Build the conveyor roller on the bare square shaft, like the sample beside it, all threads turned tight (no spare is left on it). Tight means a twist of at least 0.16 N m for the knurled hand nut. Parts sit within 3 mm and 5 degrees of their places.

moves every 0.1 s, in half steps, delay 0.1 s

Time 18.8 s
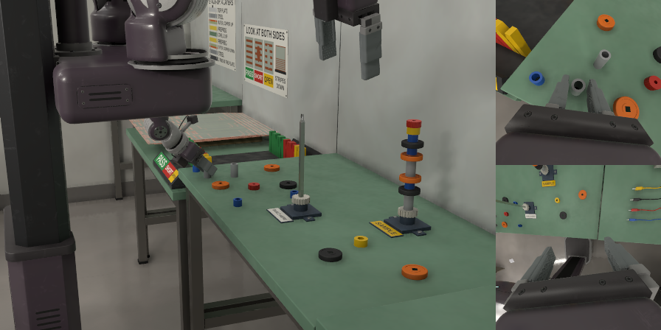C516 R534530494513595530551520416094e480425482 L465633696558568545561500421021e431530643

hold
hold
hold
L499482497
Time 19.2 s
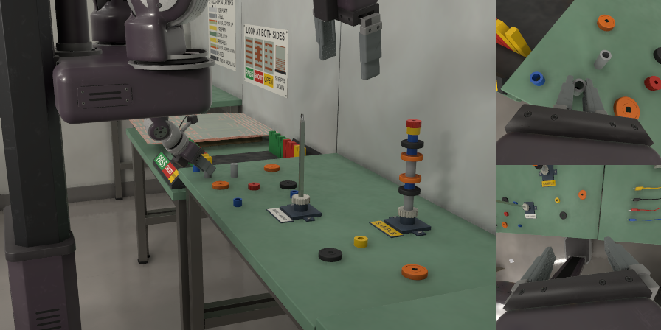C516 R534530494513595530551520416094e480425482 L465633697558568545561500421021e431530643

L501462494
L509438484500504500500
L522424470500508500500
L537428451500514500500
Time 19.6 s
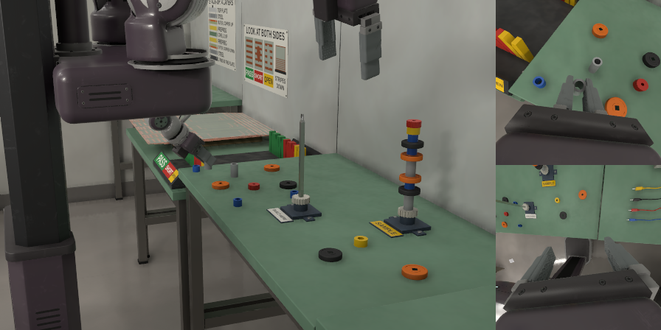C516 R534530494513595530551519416094e481425482 L467621694559568544559500420021e432516645

L547438431498518499500
L552442425499520497500
Re500502500 L553444423501520498500e531438498
L556446422501520498500
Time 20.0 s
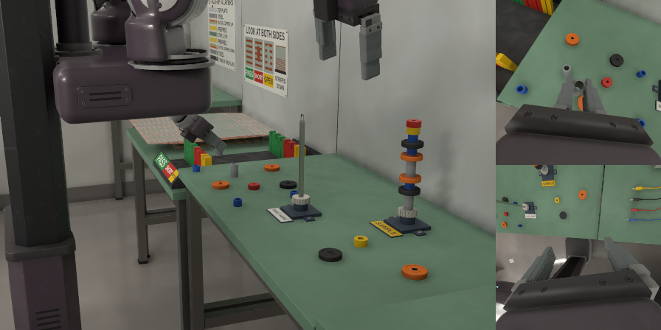C516 R534531494513595530551520416094e480425482 L477609678564568536548501413021e439501645

L556446422498522499500
L553446423498522499500
L553444423499522497500
L554444421501520498500
